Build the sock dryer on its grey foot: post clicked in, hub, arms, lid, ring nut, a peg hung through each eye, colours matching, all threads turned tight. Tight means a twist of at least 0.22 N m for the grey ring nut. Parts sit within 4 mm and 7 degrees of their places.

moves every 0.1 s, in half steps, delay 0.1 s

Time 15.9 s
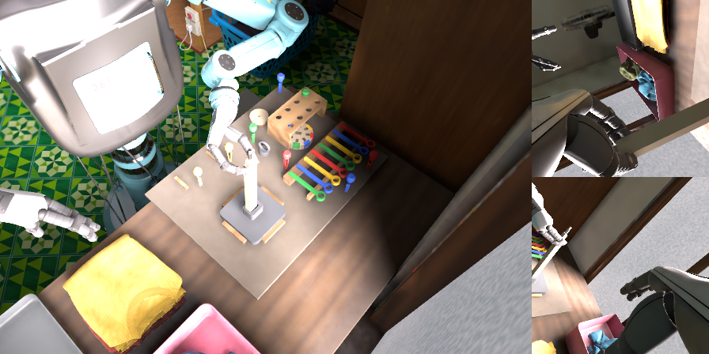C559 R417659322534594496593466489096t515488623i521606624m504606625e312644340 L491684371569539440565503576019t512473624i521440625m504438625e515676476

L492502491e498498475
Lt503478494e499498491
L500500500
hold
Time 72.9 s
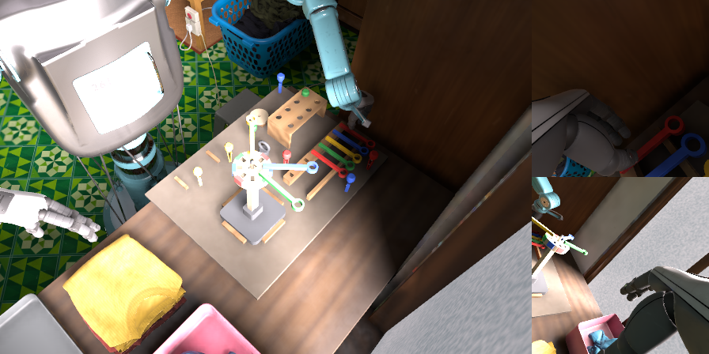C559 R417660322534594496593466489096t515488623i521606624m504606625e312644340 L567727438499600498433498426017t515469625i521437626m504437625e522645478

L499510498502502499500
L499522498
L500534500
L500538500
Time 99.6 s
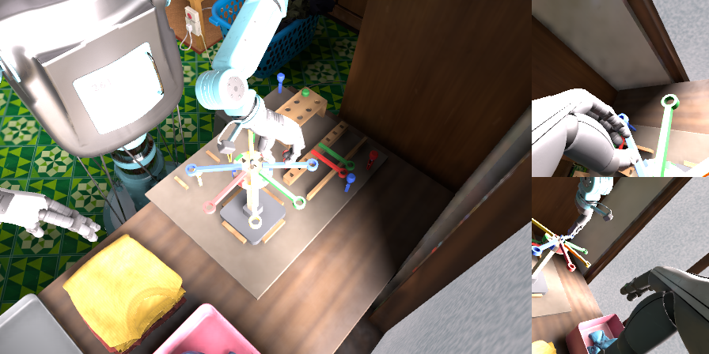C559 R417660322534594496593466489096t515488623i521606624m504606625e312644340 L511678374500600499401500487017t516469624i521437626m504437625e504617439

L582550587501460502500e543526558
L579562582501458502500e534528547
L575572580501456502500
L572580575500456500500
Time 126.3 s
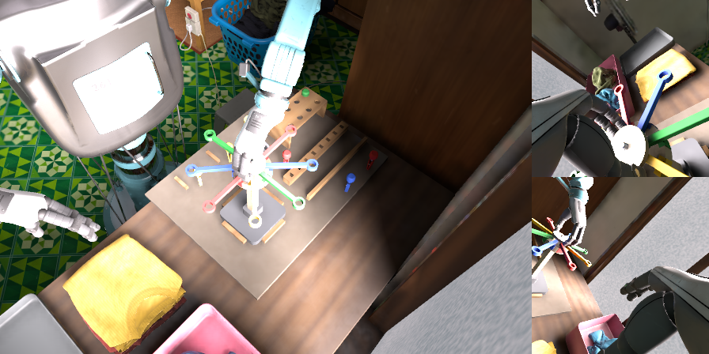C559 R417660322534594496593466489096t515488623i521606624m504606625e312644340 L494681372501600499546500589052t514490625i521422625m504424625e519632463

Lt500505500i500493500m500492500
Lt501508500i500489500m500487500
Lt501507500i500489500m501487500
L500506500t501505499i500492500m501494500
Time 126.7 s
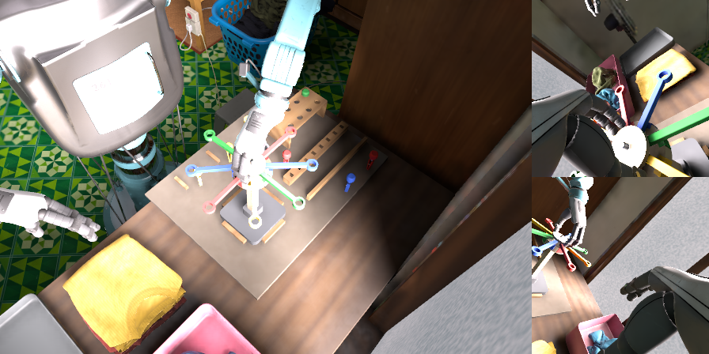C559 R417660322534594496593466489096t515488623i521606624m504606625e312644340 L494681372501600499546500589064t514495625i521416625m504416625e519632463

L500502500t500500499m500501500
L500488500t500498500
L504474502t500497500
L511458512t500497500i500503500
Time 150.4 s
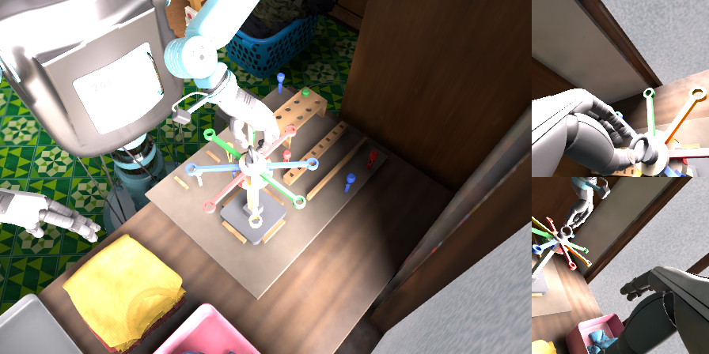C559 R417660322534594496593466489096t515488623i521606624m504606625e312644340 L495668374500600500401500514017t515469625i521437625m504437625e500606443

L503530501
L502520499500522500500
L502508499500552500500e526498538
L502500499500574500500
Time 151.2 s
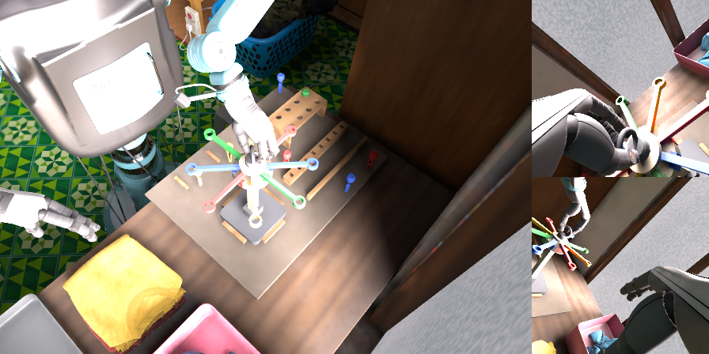C559 R417660322534594496593466489096t515488623i521606624m504606625e312644340 L496674373501600501427500568018t516470625i521437626m504437625e510611454

L502500496498596501500t498498499e532534555
L502500496498594501500
L502500496500590500500
L501498494500590500500t497498500e518564495
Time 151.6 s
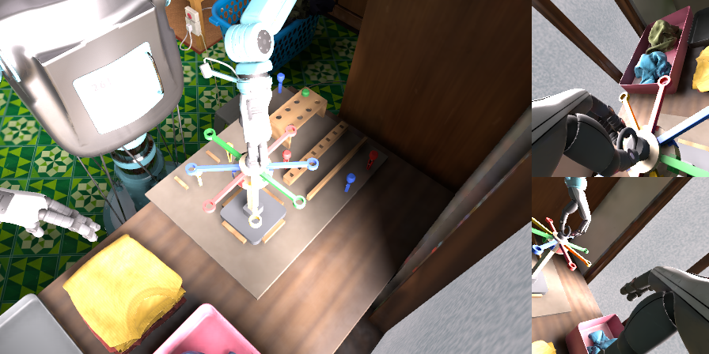C559 R417659322534594496593466489096t515488623i521606624m504606625e312644340 L496674373501600501487499599018t516470624i521437626m504437625e517618465

L499498496501592502500
L501500497499594503500
L499500496499592503500
L498500497500586500500t496498499i500502499
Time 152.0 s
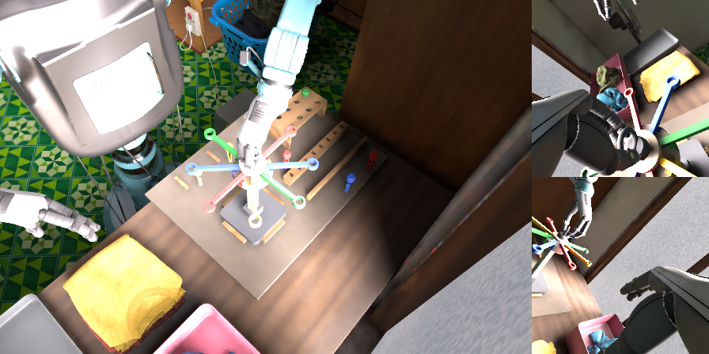C559 R417660322534594496593466489096t515488623i521606624m504606625e312644340 L496674372501600501551499586018t516470625i521437626m504437625e519631462

L498500497500580500500
L498500497501566502500
L496498498501538502500t495498499
L497498499t494497499
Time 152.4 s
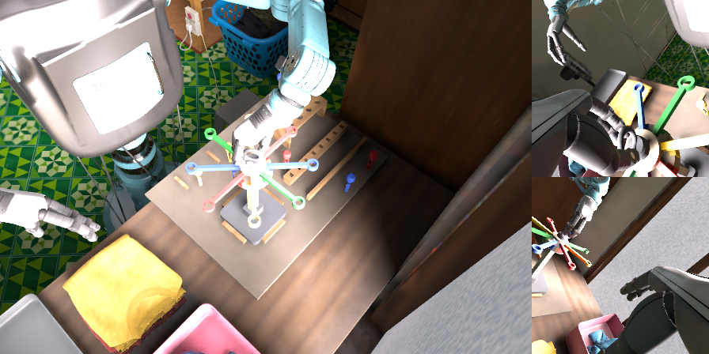C559 R417660322534594496593466489096t515488623i521606624m504606625e312644340 L496674372501600500589499546018t517470625i521436625m504437625e515636449

Lt493497499i500503500
hold
L499500498500510500500t493496499e494492487
L499500498500528500500t492496498i501503499
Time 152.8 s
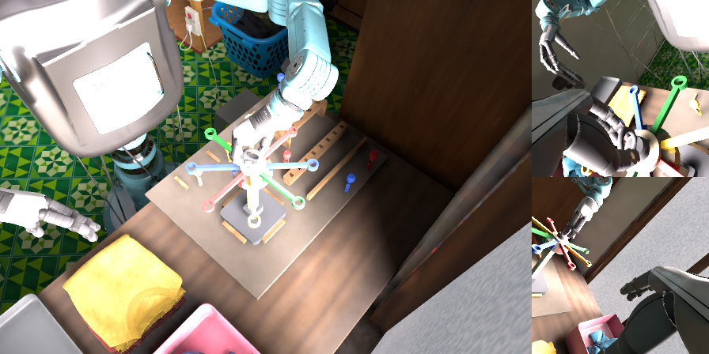C559 R417660322534594496593466489096t515488623i521606624m504606625e312644340 L495674372501600500591499541019t517470625i521436626m504437625e514636448

L500500500500544500500i501503499
L499500498501554502500t492496498
L499500498502558499500i501504499
L497498499502556499500t491496499
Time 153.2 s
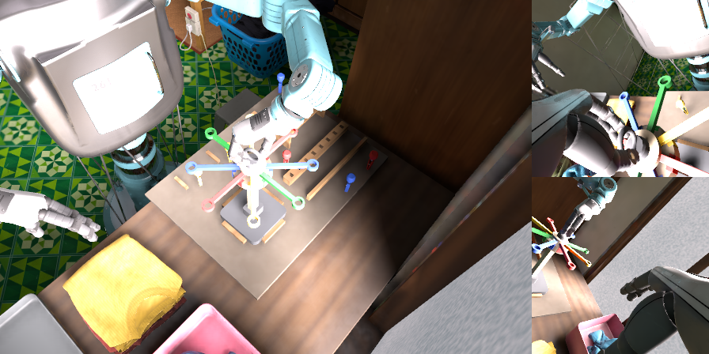C559 R417660322534594496593466489096t515488623i521606624m504606625e312644340 L495674372500600500599500515018t517470624i521436626m504437625e510636440

L497498499500544500500
L497500499500526500500i501505499
L498500501t489495498
Lt488494498
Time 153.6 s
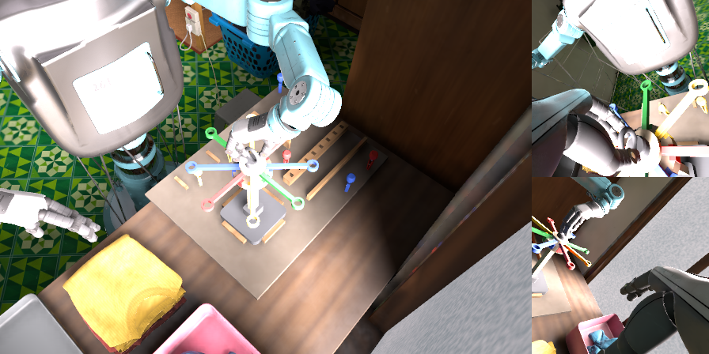C559 R417660322534594496593466489096t515488623i521606624m504606625e312644340 L495674371500600500599500486019t518470625i521436626m504437625e503636431

Li501506498
L500500500500500500500t487494497
L500500500500498500500
L501496502500486500500t486493497
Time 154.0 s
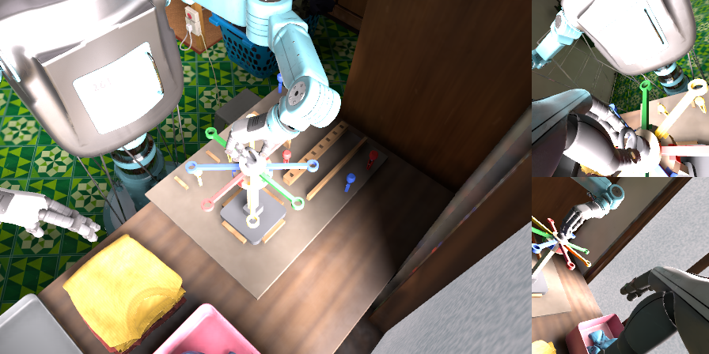C559 R417660322534594496593466489096t515488623i521606624m504606625e312644340 L495674371500600500599500486019t518470625i521436625m504437625e503636431

L501490502500458500500t486493497e537492540
L503484501500432500500i501506499e551488569
L503476501500418500500
L500474500498412501500i500505499
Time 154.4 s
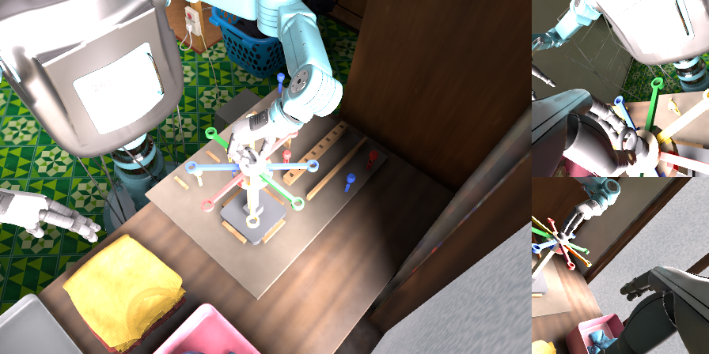C559 R418660322534594496593466489096t515488623i521606624m504606625e312644340 L496673372501600501599499515016t511469624i522438625m504437625e509635440

L500478500498408501500
L502482503500404500500i500501499e528470582
L503488505500402500500t509504502i499497501e517454573
L502492503498400501500t511505502i499495501e506444563
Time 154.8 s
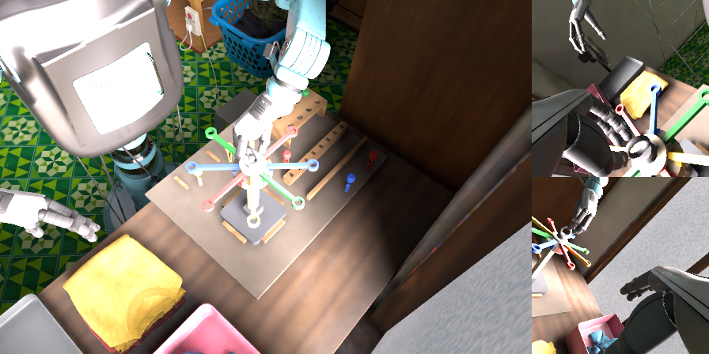C559 R417659322534594496593466489096t515488623i521606624m504606625e312644340 L496668372501600501568498574009t504464622i522443624m504437625e517631457

L499496503498402501500e494438542
L498498504499404503500t504502501
L499500503498406501500e477438501
L498500501498406501500
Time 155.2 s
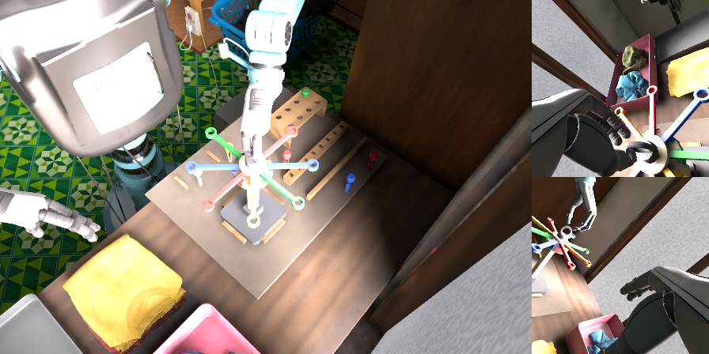C559 R417660322534594496593466489096t515488623i521606624m504606625e312644340 L496667373501600501503499600016t514469624i521438625m504437625e517618466

L498498501498402501500
L498498501500396500500e456450445
L497500502500396500500
L497500502499398498500
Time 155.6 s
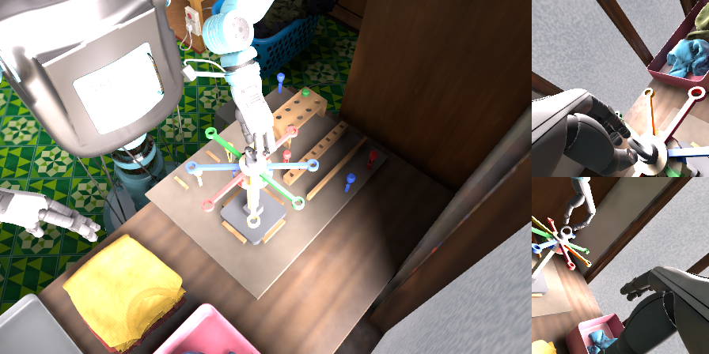C559 R417659322534594496593466489096t515488623i521606624m504606625e312644340 L496667373500600501437499578017t515469624i521438625m504437625e510607459

L497500502499402498500e443478425
L497500499500406500500
L494500499500412500500
L496502501500418500500
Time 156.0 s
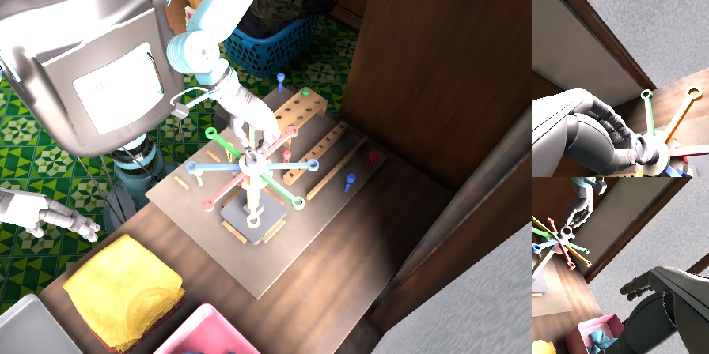C559 R417660322534594496593466489096t515488623i521606624m504606625e312644340 L495667374500600500401500517017t515469624i521438625m504437625e498602444

L497510499500440500500
L500524500500472500500e486512476
L500532500
L500530500
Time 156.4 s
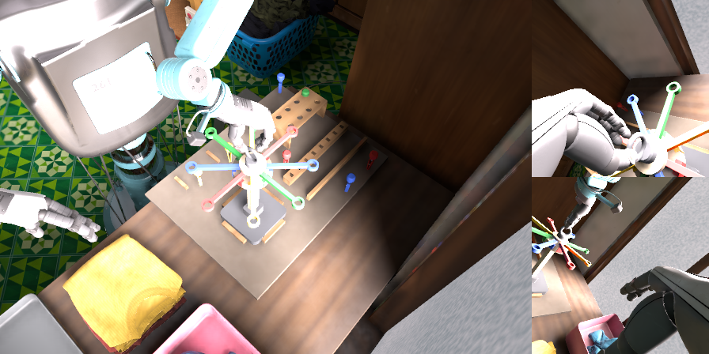C559 R417660322534594496593466489096t515488623i521606624m504606625e312644340 L495669373500600500403500474017t515469624i521438625m504437625e492605434

L500522500500520500500
L502510499500550500500
L503500501500574500500
L504498502500586500500e544490562
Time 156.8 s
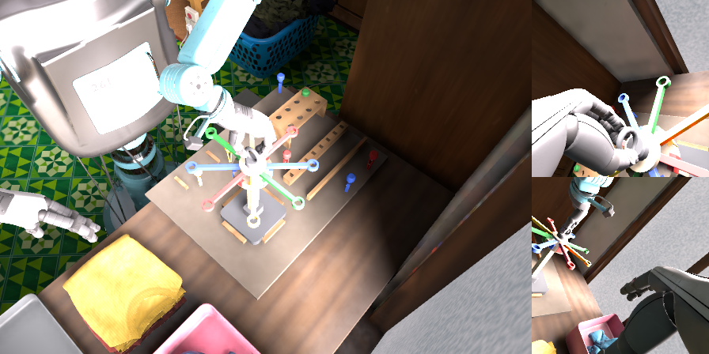C559 R417660322534594496593466489096t515488623i521606624m504606625e312644340 L495674373500600500400500490017t515469624i521438625m504437625e495606436

L503500501500586500500
L503500498500580500500t494498499
L502500496500558500500t491497499
L501500497500528500500
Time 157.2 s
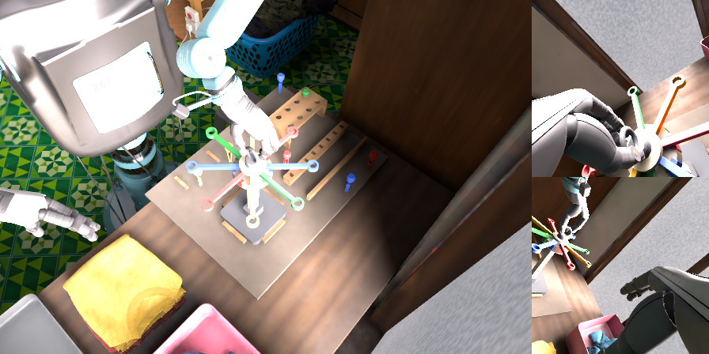C559 R417659322534594496593466489096t515488623i521606624m504606625e312644340 L496674374501600500412500548020t524472625i519436625m504437625e505606449

Lt489496499i502503500
L498500497t487496499
Lt484496499i502502500m500499500
L498500497499476503500t482498498i503500499m500497500e482490481
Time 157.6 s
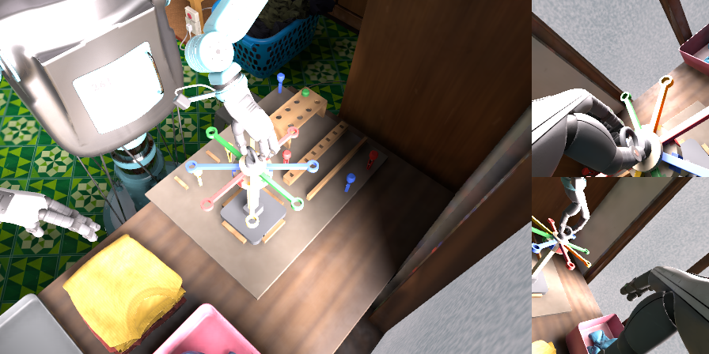C559 R417660322534594496593466489096t515488623i521606624m504606625e312644340 L496674374501600500418501558021t524472625i519436626m504437625e506607452

L499500498501436502500t481495497i503502499m500499500
L497492499502434499500t482501497i503496499m500495500
L498478501501466497500t484506497i503490500m500492500
L502456503499492498500t488507498i502490500
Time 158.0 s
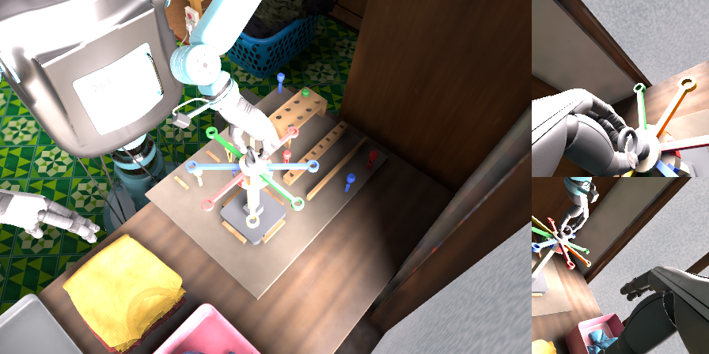C559 R417660321534594496593466489096t515488623i521606624m504606625e312644340 L495673373500600501403500525026t510474624i522433625m504433625e501605444

L503440505t498505499i500494500
L508446512t509503502i498499500
L517466525t512501502i498501500e507480536
L531496549e523490552
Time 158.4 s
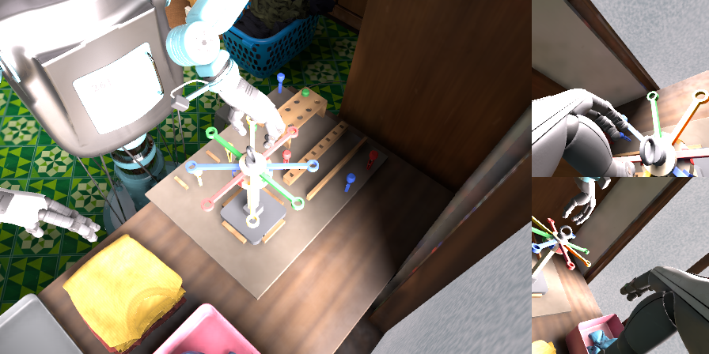C559 R417660322534594496593466489096t515488623i521606624m504606625e312644340 L496662375501600500403501524038t508480623i522426625m504427625e500601447

L543522572e539504570
L553540590500516500500e558522601
L557544599501540502500e564538635
L556548602501558502500e559556660
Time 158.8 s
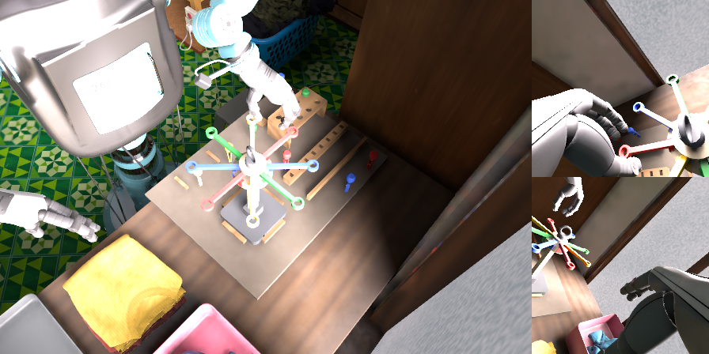C559 R417660322534594496593466489096t515488623i521606624m504606625e312644340 L506667391501600500405501533038t514479624i521427625m504427625e507602462

L553554597500566500500e544578668
L543570579500552500500
L533592557500526500500e519588583
L522612529e518578531
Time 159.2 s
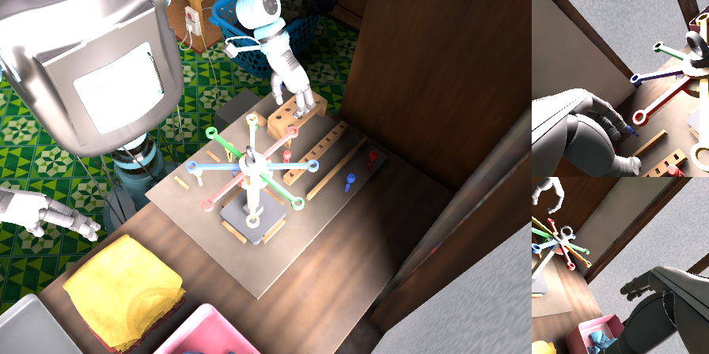C559 R417659322534594496593466489096t515488623i521606624m504606625e312644340 L516680410500600500426500567038t514479624i521427625m504427625e517617494

L512624507e519576489
L503620491
L499606484
L496582483500500500500
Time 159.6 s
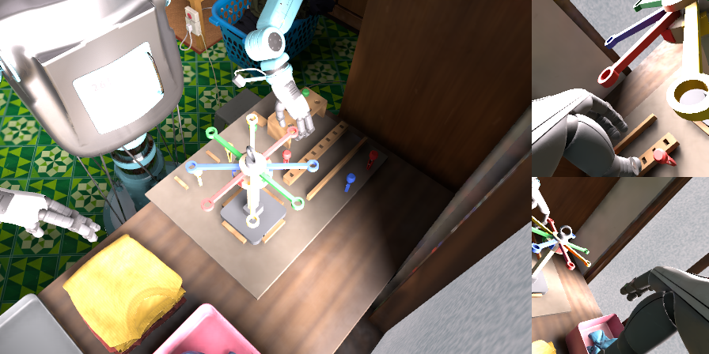C559 R417660322534594496593466489096t515488623i521606624m504606625e312644340 L518705411500600500426500568038t514479624i521427625m504427625e521632495

L498554489
L499528496
hold
hold
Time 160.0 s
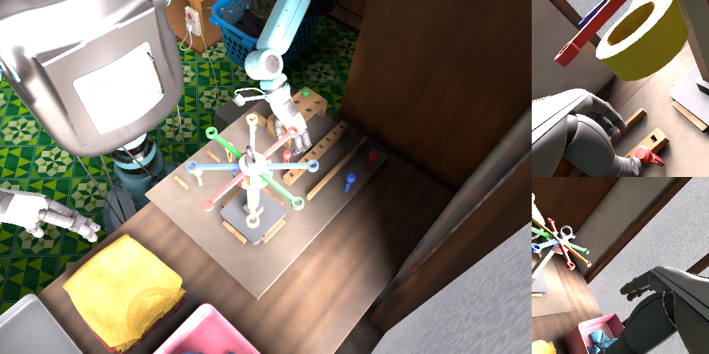C559 R417660322534594496593466489096t515488623i521606624m504606625e312644340 L517716409500600500426500568038t514479624i521427625m504427625e522638489

hold
hold
L499510498
L497522499
L498534501
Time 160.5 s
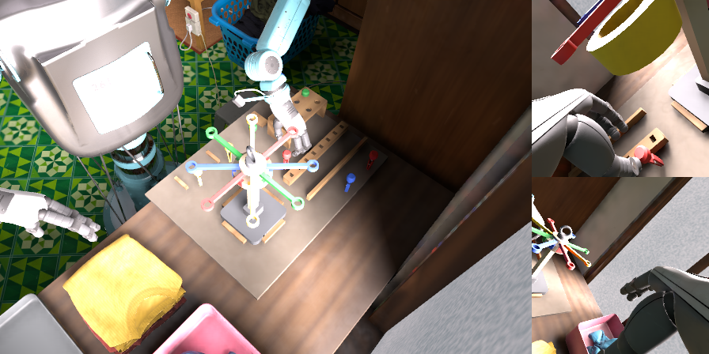C559 R417660322534594496593466489096t515488623i521606624m504606625e312644340 L517717409500600500426500568038t514479624i521427625m504427625e522639489

L500538500500498500500e502528496
L500532500
L500522500t501498500i500502500m500503500
L500512500t501496500i500504500m500505500
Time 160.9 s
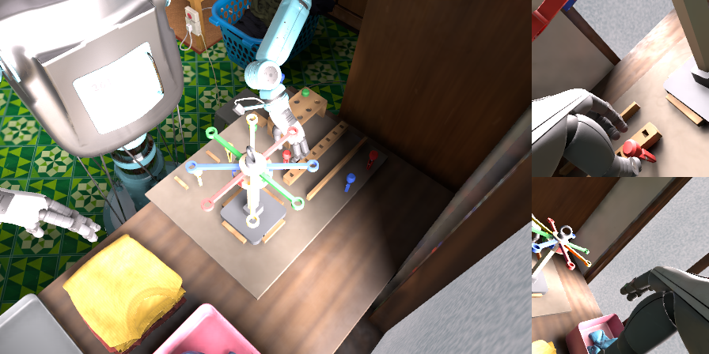C559 R417660322534594496593466489096t515488623i521606624m504606625e312644340 L517724409500600500426500567037t514479624i521427625m504427625e522643488

Li500504500m500505500
Lt500496500i500504500m500505500
Li500504500m500505500
Lt500497500i500504500m500505500
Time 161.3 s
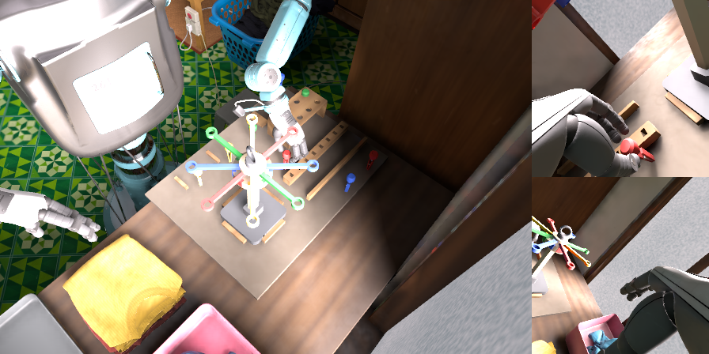C559 R417660322534594496593466489096t515488623i521606624m504606625e312644340 L517725409500600500426500567027t515475624i521432625m504434625e522644487

Lt500497500i500504500m500505500
Lt500497500i500504500m500505500
Lt500497500i500504500m500505500
Lt500501500i500504500m500501499
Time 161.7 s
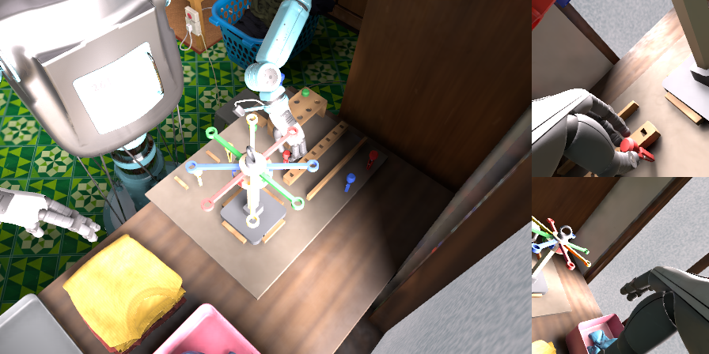C559 R417660322534594496593466489096t515488623i521606624m504606625e312644340 L517725409500600500426500567019t515472624i521437625m504440626e522644487

Li500504500m500500499
Lt500499500i500501500m500501500
Lt501490498i500503499m500504499
Lt501483496i499507497m500506498
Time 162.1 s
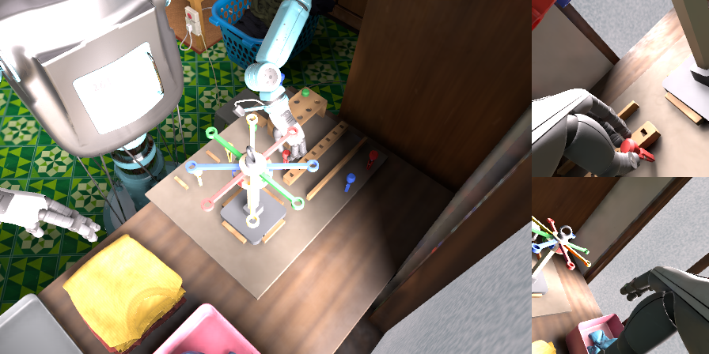C559 R417660322534594496593466489096t515488623i521606624m504606625e312644340 L517725409500600500426500567018t515473624i521439625m504441625e522644487

Lt501482495i499509496m501506497
Li499510496
L500498500t501483495i500511497m501507498
L500486500
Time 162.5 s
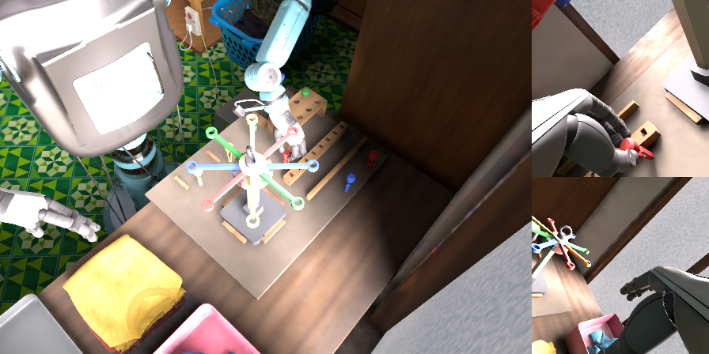C559 R417660322534594496593466489096t515488623i521606624m504606625e312644340 L517725409500600500426500567015t516471624i521440625m504441625e522644487

L502468499t501482494i499511496m500507497
L507438500
L516410506t501481494
L536392510i499511496e491452547
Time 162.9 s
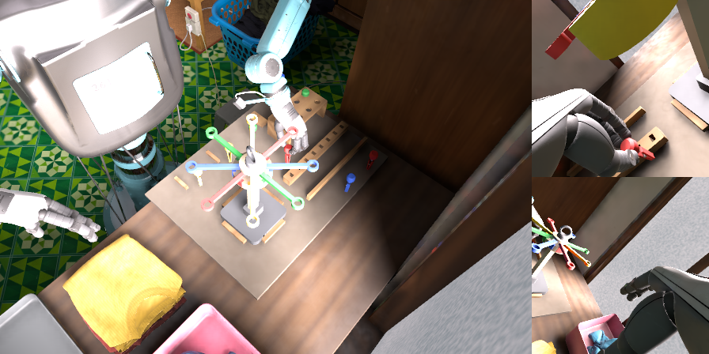C559 R417660322534594496593466489096t515488623i521606624m504606625e312644340 L518715409500600500426500567015t516471624i521440625m504442625e522641490

L552386513e488454551
L549382506e486454536
L533378495
L504374478
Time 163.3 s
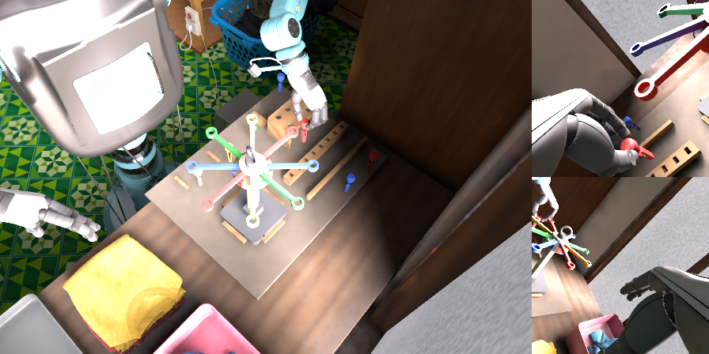C559 R417660322534594496593466489096t515488623i521606624m504606625e312644340 L527691411500600500426500567015t516471624i521440625m504442625e520632499

L477378465
L458386456
L453396452e487434441
L462420453
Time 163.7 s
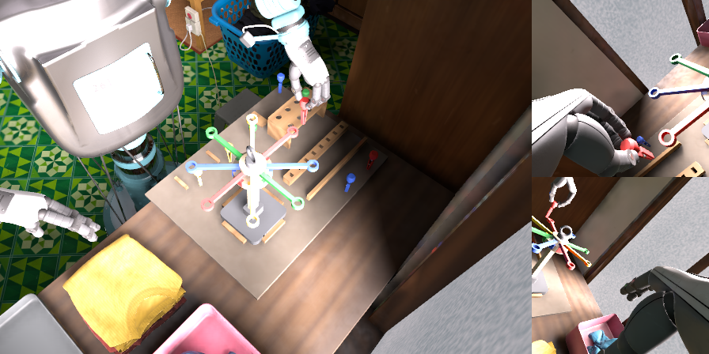C559 R417660322534594496593466489096t515488623i521606624m504606625e312644340 L522666403500600500426500567015t516471624i521440625m504442625e518621494

L472448458
L488482472
L500502486
L502510496
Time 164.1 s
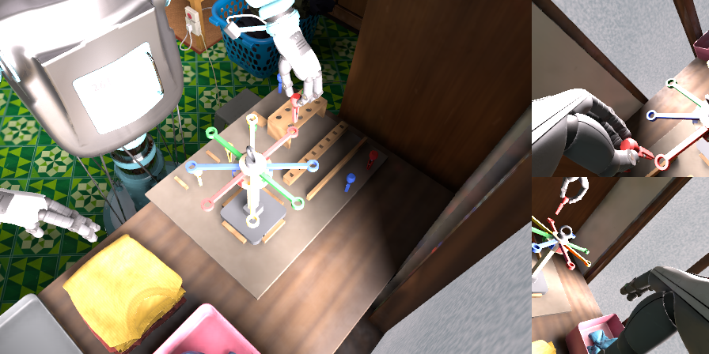C559 R417660322534594496593466489096t515488623i521606624m504606625e312644340 L518656396500600501426500567015t516471624i521440625m504442625e516613484

hold
hold
L502500499
L502502499501500502500
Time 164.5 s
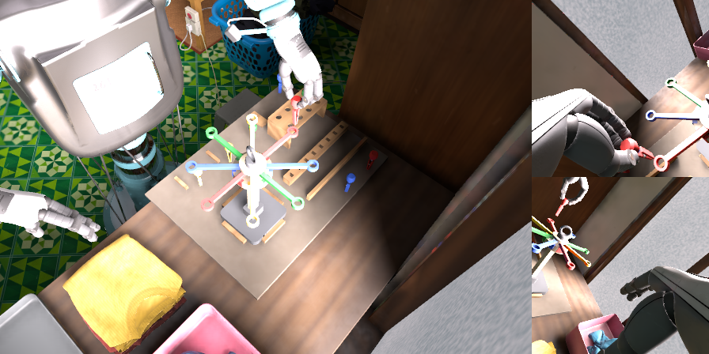C559 R417660322534594496593466489096t515488623i521606624m504606625e312644340 L518657396500600500426500567015t516471624i521440625m504442625e516613484

L503510501505500504500
L503520501507502507500
L502530499
L502536499
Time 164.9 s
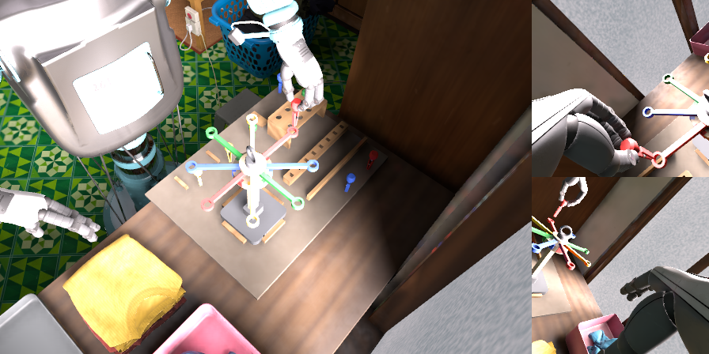C559 R417660322534594496593466489096t515488623i521606624m504606625e312644340 L518660396497600504426495567015t516471624i521440625m504442625e517614483

L500538500
L500536500
L500538500e503510498
L500538500e503510498
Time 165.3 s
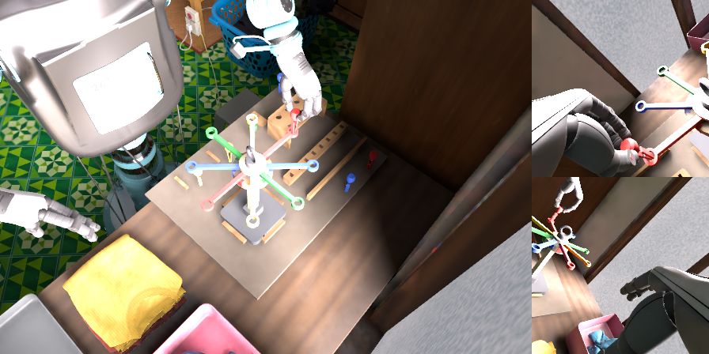C559 R417660322534594496593466489096t515488623i521606624m504606625e312644340 L518668395497600504426495567015t516471624i521440625m504442625e518617482

L500538500e503510498
L501536502
L500532500
L499534503
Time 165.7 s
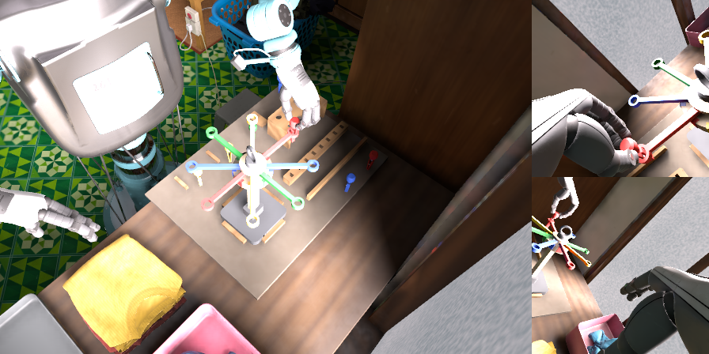C559 R417660322534594496593466489096t515488623i521606624m504606625e312644340 L518675395497600503426496568014t516471624i521440625m504442625e519619482

L499538503
L501538504
L499534506
L499530506
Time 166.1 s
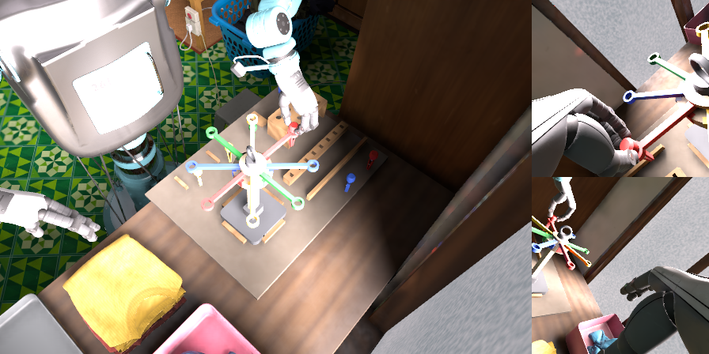C559 R417660322534594496593466489096t515488623i521606624m504606625e312644340 L518680395497600503426496568014t516471624i521440625m504442625e519621482

L498526504
L496522505
hold
hold
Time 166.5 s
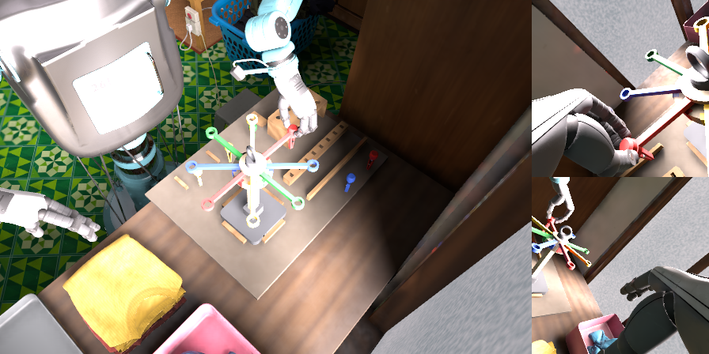C559 R417660322534594496593466489096t515488623i521606624m504606625e312644340 L518682396497600503426496568014t516471624i521440625m504442625e520623482

hold
L499508503
L498504504
L498504504
L496504508
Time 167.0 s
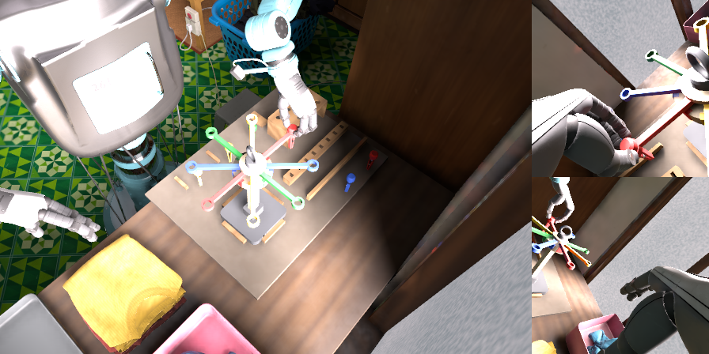C559 R417660322534594496593466489096t515488623i521606624m504606625e312644340 L517681396497600503426496567015t516471624i521440625m504442625e520622482

L494504509
hold
L498506504t499481494
hold
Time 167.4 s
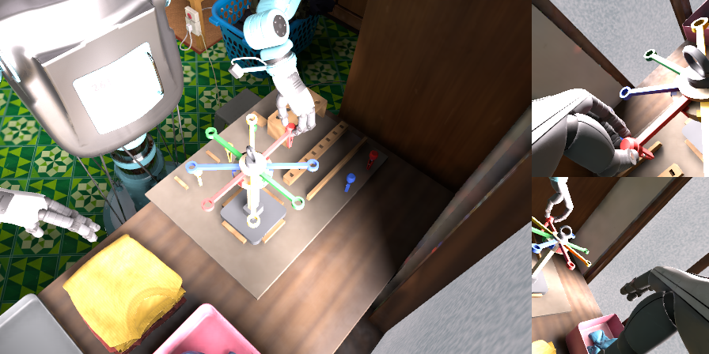C559 R417660322534594496593466489096t515488623i521606624m504606625e312644340 L517681397497600503426496567014t516470624i521440625m504442625e520622483

hold
L496506505
L493506507
L494506506503500501500
hold
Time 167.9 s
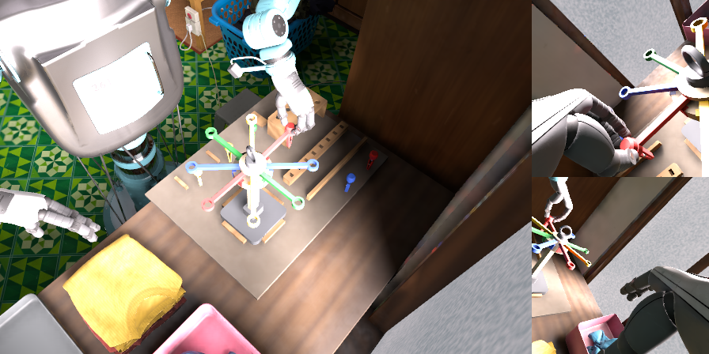C559 R417660322534594496593466489096t515488623i521606624m504606625e312644340 L516681397497600503426496567014t516470624i521439625m504442625e520622483

L503506501
L506506498
L507506496
L507506496
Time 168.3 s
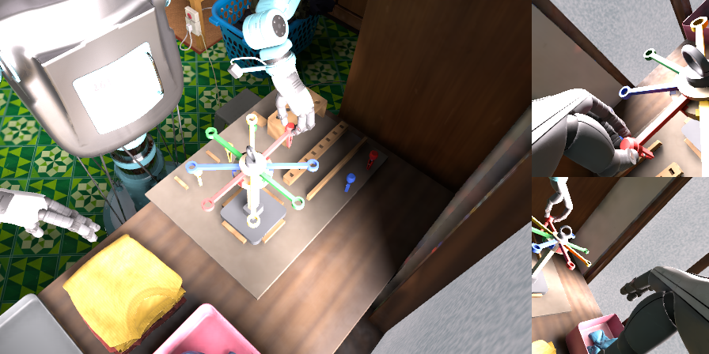C559 R417660322534594496593466489096t515488623i521606624m504606625e312644340 L516681397497600504426495567014t516470624i521439625m504442625e520622482

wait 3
Lt499490497i500506498m500503499
Lt501500500i500501500m500501500
Lt500501500i500499500m500499500
Lt500501500i500498500m500498500
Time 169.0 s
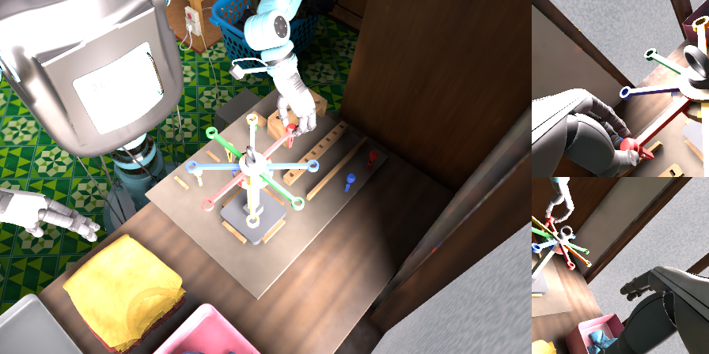C559 R417660322534594496593466489096t515488623i521606624m504606625e312644340 L517681396497600504426495567016t516472624i521440625m504442625e520623482

Lt500501500i500497500m500497500
Lt500501500i500497500m500496500
Lt499505499i500493500m500490500
hold
